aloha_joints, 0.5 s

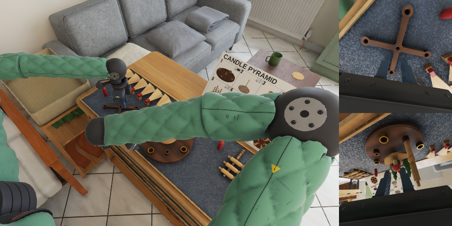R joints 125 1 -106 127 -101 92 -40, 518 157 905, 68 -19 -71, 27 96 1, 24. L joints 112 73 -112 123 94 -86 -5, 614 408 808, 0 0 -100, 81 59 0, 27. Torso joints 451. Camera 245 -160 1566, 48 38 -79, 63 -77 2
[1.949, 1.282, -1.955, 2.152, 1.639, -1.493, -0.096, 0.25, 2.176, 0.023, -1.848, 2.224, -1.761, 1.599, -0.700, 0.22, 0.451]

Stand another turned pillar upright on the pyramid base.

[1.949, 1.285, -1.956, 2.152, 1.639, -1.492, -0.099, 0.25, 2.126, 0.361, -1.906, 2.344, -1.909, 1.377, -0.573, 0.22, 0.452]
